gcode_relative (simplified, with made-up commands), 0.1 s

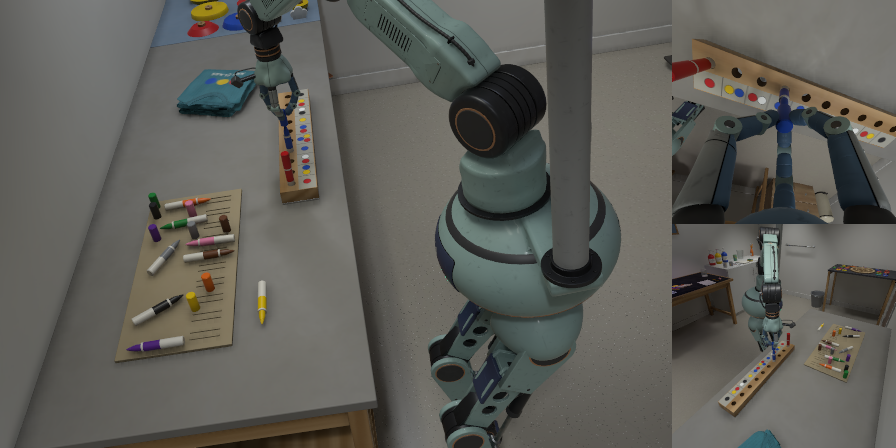R 388 -479 933, -1 0 -100, -14 -99 0, 12, tips 0 -15 145, 13 8 145, -11 7 145. Base. Camera 222 915 1720, 5 -77 -64, -99 5 -13

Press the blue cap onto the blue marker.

G91 G1 X-0.9 Y0.4 Z-5.5 A0.0 B0.0 C0.0 S14.8
